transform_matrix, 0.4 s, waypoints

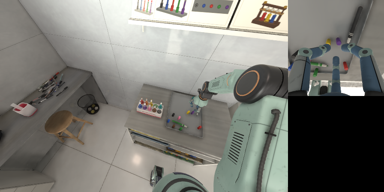R 551 -41 108, 7 -4 -100, -38 -93 1, 30, tips 0 -23 147, 20 12 146, -20 12 146. Base. Camera 42 232 787, 58 19 -79, 31 -95 0
matrix: 0.922 -0.380 0.071 0.551 -0.377 -0.925 -0.044 -0.041 0.082 0.014 -0.997 0.108; gripper: 0.030; thumb: 0.000 -0.023 0.147; index: 0.020 0.012 0.146; middle: -0.020 0.012 0.146
base: 0.000 0.000 0.000

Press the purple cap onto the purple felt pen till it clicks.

matrix: 0.876 -0.481 -0.001 0.554 -0.481 -0.876 -0.006 -0.053 0.002 0.005 -1.000 0.083
